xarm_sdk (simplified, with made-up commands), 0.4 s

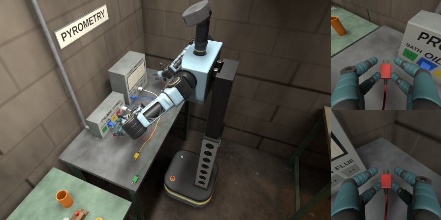R 456 -339 959, 61 -52 -60, -64 -77 0, 32, tips 19 -24 131, 19 24 131, -19 18 131, -19 -17 131. L 456 315 960, 62 51 -60, 64 -77 -1, 33, tips 19 25 131, 19 -24 131, -19 -18 131, -19 17 130. Base. Camera -180 979 1988, 29 -65 -70, -92 -40 -1
right.set_servo_cartesian([456.2, -339.5, 958.7, 179.9, -53.4, -39.9])
right.set_gripper_position(246)
right.move_thumb(18.6, -24.2, 131.0)
right.move_index(18.6, 24.4, 131.0)
right.move_middle(-18.6, 17.9, 130.5)
right.move_ring(-18.6, -17.4, 130.7)
left.set_servo_cartesian([456.3, 314.9, 960.0, -179.4, -53.3, 38.9])
left.set_gripper_position(252)
left.move_thumb(18.5, 24.8, 130.8)
left.move_index(18.6, -24.5, 131.1)
left.move_middle(-18.6, -18.0, 130.6)
left.move_ring(-18.6, 17.3, 130.4)
base.move(0.0, 0.0, 0.0)

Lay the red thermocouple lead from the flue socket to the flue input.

right.set_servo_cartesian([477.0, -310.6, 963.0, 180.1, -53.4, -22.3])
right.move_index(18.6, 24.5, 131.0)
right.move_middle(-18.6, -5.0, 120.5)
right.move_ring(-18.6, 5.5, 120.7)
left.set_servo_cartesian([475.5, 210.7, 964.8, -180.0, -53.3, 21.3])
left.set_gripper_position(249)
left.move_middle(-18.6, 4.8, 120.7)
left.move_ring(-18.6, -5.3, 120.6)
base.move(-0.2, 0.0, 0.0)
